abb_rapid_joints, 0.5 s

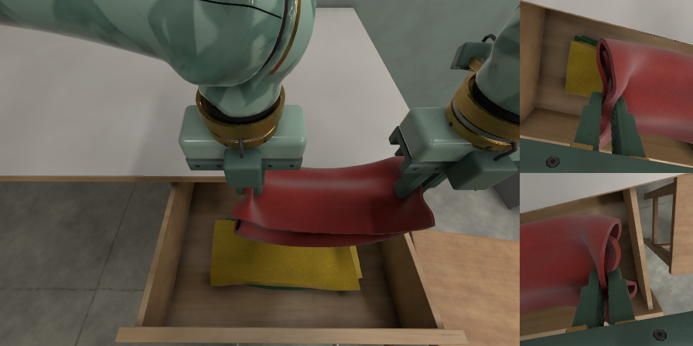R joints 144 53 -107 139 -103 99 -129, 402 -199 898, 7 -1 -100, 0 -100 1, 6. L joints 128 16 -90 121 137 -104 136, 406 14 898, 9 0 -100, 0 -100 0, 12. Torso joints 144. Base. Head 0 54. Camera 235 -1 1163, 58 0 -81, 0 -100 0
T_ROB_R: MoveAbsJ [144.0,53.4,-107.2,138.7,-102.7,99.1,-129.3], vmax, fine, tool0;
T_ROB_R: g_MoveTo 6.4;
T_ROB_L: MoveAbsJ [128.3,16.3,-90.0,120.5,136.5,-104.3,136.5], vmax, fine, tool0;
T_ROB_L: g_MoveTo 11.7;
Set_torso [143.8];
Set_base [0.0,0.0,0.0];
Set_head [-0.1,54.3];

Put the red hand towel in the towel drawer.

T_ROB_R: MoveAbsJ [137.7,46.2,-106.2,141.8,-106.3,93.9,-116.3], vmax, fine, tool0;
T_ROB_R: g_MoveTo 4.9;
T_ROB_L: MoveAbsJ [125.2,22.1,-92.6,129.1,130.7,-102.0,138.0], vmax, fine, tool0;
T_ROB_L: g_MoveTo 6.3;
Set_base [0.0,0.2,0.0];
Set_head [-0.1,54.4];
